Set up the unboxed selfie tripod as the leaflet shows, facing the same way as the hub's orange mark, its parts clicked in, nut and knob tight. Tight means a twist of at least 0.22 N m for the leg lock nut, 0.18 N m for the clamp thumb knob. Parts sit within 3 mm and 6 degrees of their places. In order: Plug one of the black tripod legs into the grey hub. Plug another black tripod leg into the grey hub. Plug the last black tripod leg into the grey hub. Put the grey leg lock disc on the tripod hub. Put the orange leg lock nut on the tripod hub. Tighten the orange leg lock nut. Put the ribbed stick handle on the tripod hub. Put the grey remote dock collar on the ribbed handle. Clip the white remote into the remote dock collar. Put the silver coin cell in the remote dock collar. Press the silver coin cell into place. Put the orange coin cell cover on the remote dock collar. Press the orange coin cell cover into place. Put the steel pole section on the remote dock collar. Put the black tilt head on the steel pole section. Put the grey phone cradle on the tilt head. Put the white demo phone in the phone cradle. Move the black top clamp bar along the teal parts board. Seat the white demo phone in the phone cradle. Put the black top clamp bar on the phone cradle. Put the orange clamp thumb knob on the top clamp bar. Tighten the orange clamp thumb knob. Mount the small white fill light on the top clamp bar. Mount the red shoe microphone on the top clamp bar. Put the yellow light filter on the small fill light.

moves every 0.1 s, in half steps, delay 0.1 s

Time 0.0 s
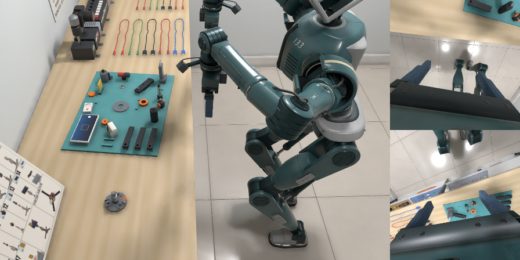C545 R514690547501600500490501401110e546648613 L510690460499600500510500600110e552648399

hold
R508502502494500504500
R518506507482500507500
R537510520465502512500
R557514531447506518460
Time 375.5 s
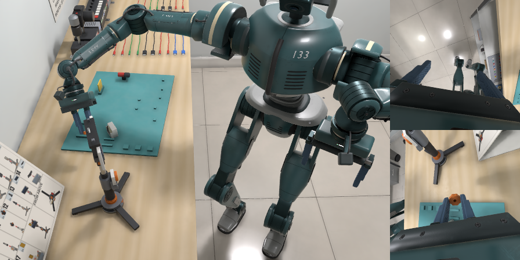C545 R406728464528576441404524486026e447666544 L576673379500600499415500553110e650631389

R494442372460482502500
R496442374464484504500
R500442376470484507500
R504440378473484511500
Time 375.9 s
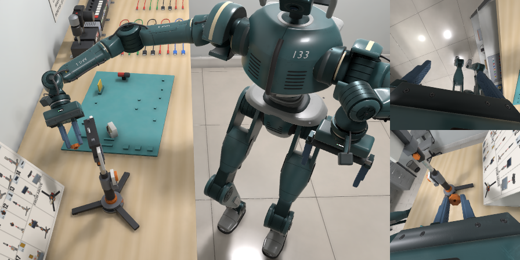C545 R404716437537556426407517466026e443673525 L576673379500600499415501553110e650631389

R507438382481486515500
R509434384487486519500
R515432391495486524500
R523428401505486528500
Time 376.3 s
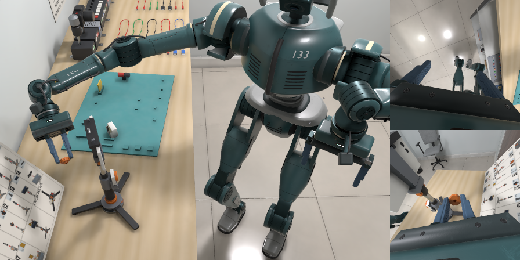C545 R407701409540552425412499453026e444670497 L576673379500600499415501553110e650631389

R532420417516486535500
R537416442526484539500
R543416470538482542500
R546418498548484540500
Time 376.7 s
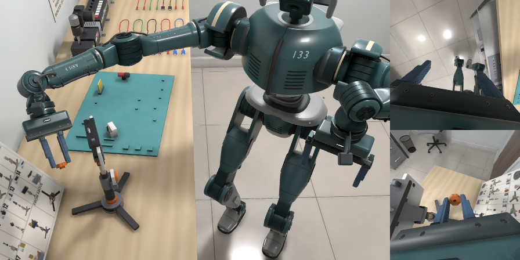C545 R413685396533571437419486442026e447659485 L576673379500600499415501553110e650631389

R549420528554484541500
R548426552556486537500
R545436568557488533500
R543448570553488528500
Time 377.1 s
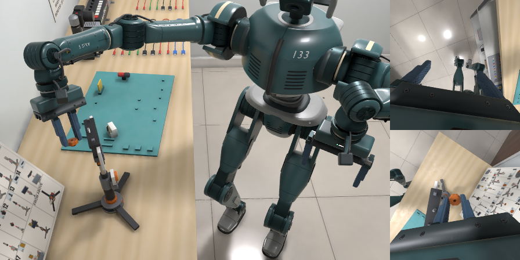C545 R423669403513595473430490429026e451642480 L576673379500600499415501553110e650631389

R532474555541490520500e512462501
R520498537528494511500
R511514519514498503500
R504518506
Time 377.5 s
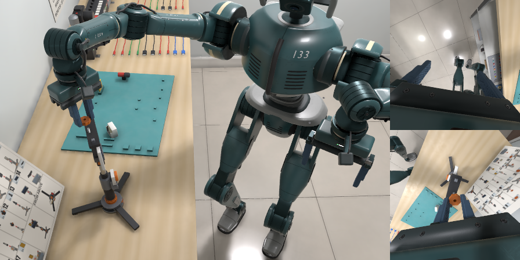C545 R429664414500600500435500424026e454633480 L576673379500600499415500553110e650631389

hold
R500504500500498500500
R500502500
R500502500500500500500
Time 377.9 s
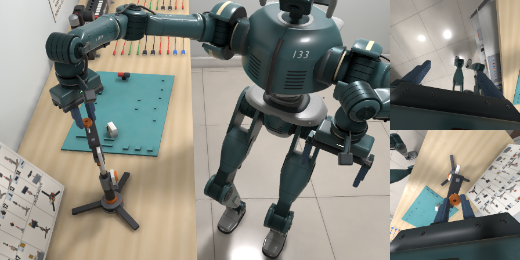C545 R429666414500600501436501423026e453634481 L576673379500600499415500553110e650631389

hold
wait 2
R500502500
R500506500498500500500
R500510500
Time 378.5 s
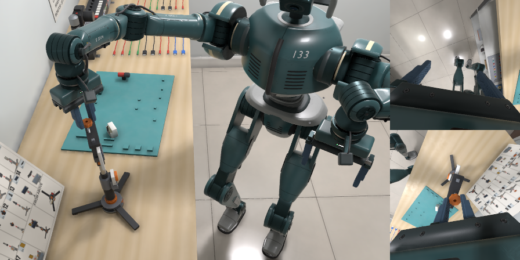C545 R429667414500600500435501424026e453634481 L576673379500600499415500553110e650631389

R500510502
R500508502
R498506502
R498506502
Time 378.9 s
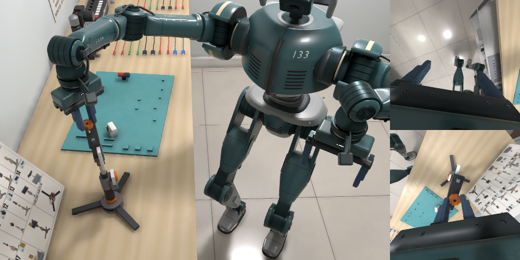C545 R429669414500600500435500424026e452636482 L576673379500600499415500553110e650631389

R498506502
R498508502
R500510500
R502508498
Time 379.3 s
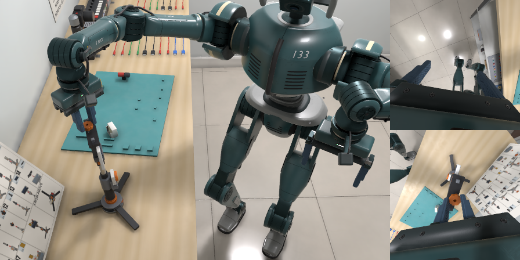C545 R429670415500600500435500424026e451636483 L576673379500600499415500553110e650631389

R502506498
R500504500
R500506500
R500506500
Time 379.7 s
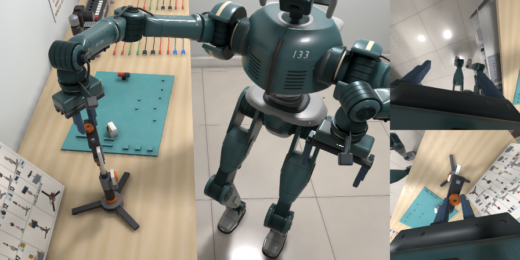C545 R429671414500600499435500424026e451637483 L576673379500600499415500553110e650631389

R500500500
hold
hold
hold
hold
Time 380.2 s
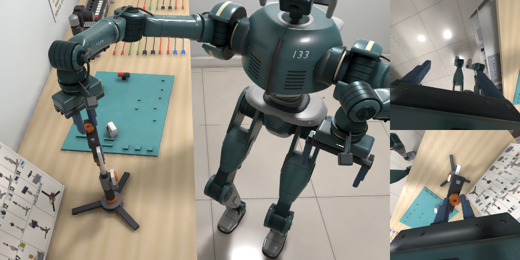C545 R429671414500600500435500424026e451637483 L576673379500600499415500553110e650631389

hold
R500502500500542498500
R500502500500584498500
R500504500500602498500
R500504500500604500500
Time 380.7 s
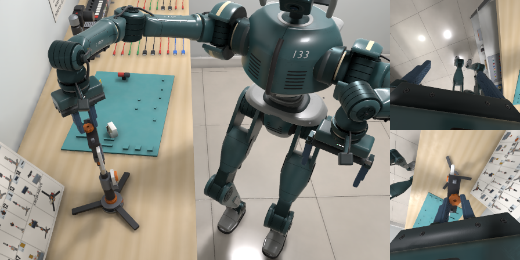C545 R429671414501600500416500446026e451637483 L576673379500600499415500553110e650631389

R500504500500604500500
R498504500500604500500
R498504500500604498500
R498504500500604500500
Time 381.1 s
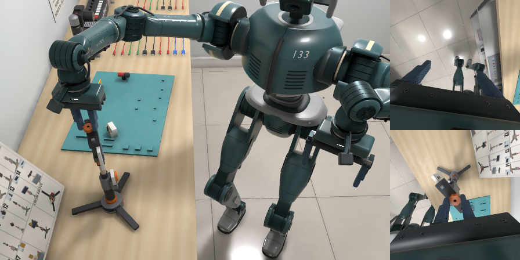C545 R429671414501600500402501520026e451637483 L576673379500600499415500553110e650631389

R498504500500604500500
R498504500500604500500e502490504
R498504500502604500500
R498504500502604500500
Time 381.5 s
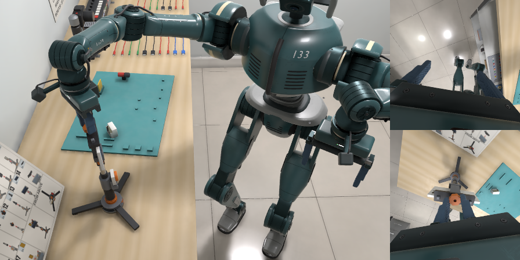C545 R429671414501600499443501582026e451636483 L576673379500600499415500553110e650631389

R498504502500604498500
R498504502500604498500
R498504502502604500500
R498504500502602500500
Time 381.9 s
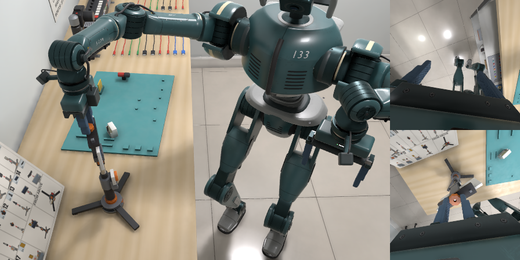C545 R429671414501600499516501599026e451635484 L576673379500600499415500553110e650631389

R498504500502604500500
R498504500500604500500
R498504502500604500500
R498504502500596500510
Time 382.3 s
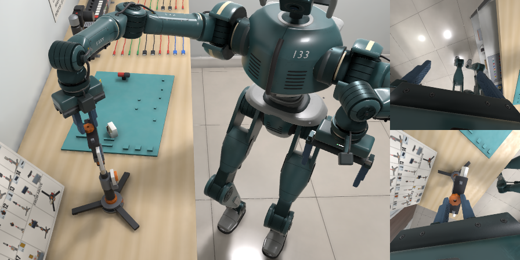C545 R429671414501600500580500561026e452634483 L576673379500600499415500553110e650631389

R498504500500562500509
hold
hold
R500500500500496500500
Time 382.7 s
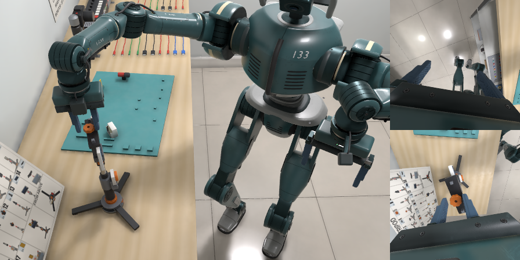C545 R429672414501600500598499518035e452634484 L576673379500600499415501553110e650631389

R498498500500484500500
R498498500500466500500
R500498500500434500500
R500498500500406502500
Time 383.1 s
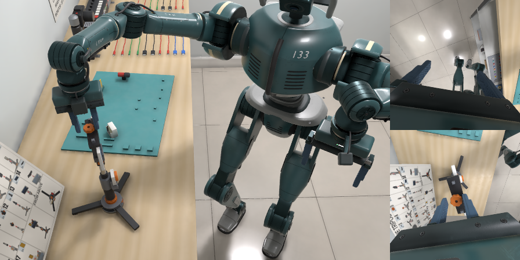C545 R429672414501600500593499536035e452634483 L576673379500600499415500553110e650631389

R500498500500394502500
R500498502500390502500e500496504
R500500500500390500500
R500500500500390500500
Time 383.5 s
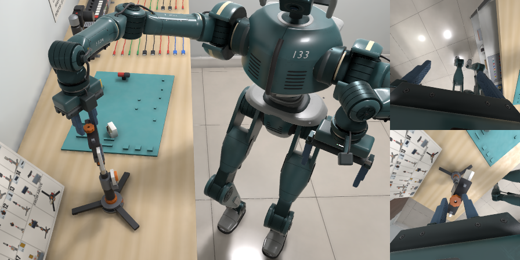C545 R429671414500600500541500591035e452634483 L576673379500600499415500553110e650631389

R500502500500390500500
R500500500500392502500
R500500500500390502500
R500500500500392502500
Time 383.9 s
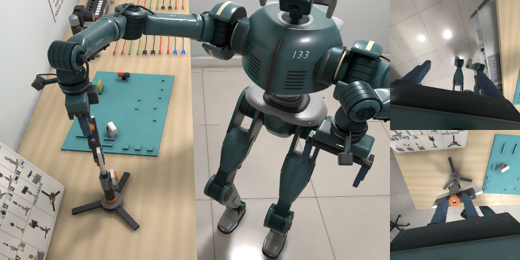C545 R429671414501600500472500596035e451635483 L576673379500600499415501553110e650631389

R498500500500392500500
R500500500500390500500
R500500500500390500500
R500500500500390502500
